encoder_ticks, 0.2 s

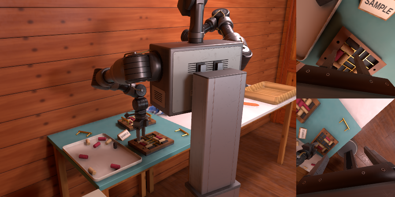R joints 120 26 -113 137 -65 12 -146, 380 -180 352, 0 0 -100, -27 -96 0, 110. L joints 74 12 -112 95 -66 -18 33, 433 96 61, 0 0 -100, 65 -76 0, 55. Torso joints 915. Base. Camera -851 641 766, 86 -40 -32, -43 -90 -1
3413,2348,766,3607,1313,2186,382,110,2885,2182,774,3128,1299,1840,2422,55,915,0,0,2048

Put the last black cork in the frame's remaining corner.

3414,2347,766,3608,1313,2186,383,110,2879,2290,801,3135,1303,1840,2522,55,915,0,0,2048
